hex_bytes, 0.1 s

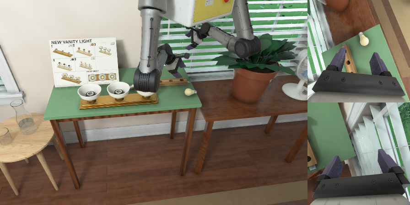R 249 644 1460, -60 67 44, 4 -53 85, 94. L 170 687 1143, 61 78 16, -33 44 -84, 66. Base. Camera 874, 1 63 78, 100 -2 0

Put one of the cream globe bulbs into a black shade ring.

8008008008008008000008387EC89182B8695C94B9800800800
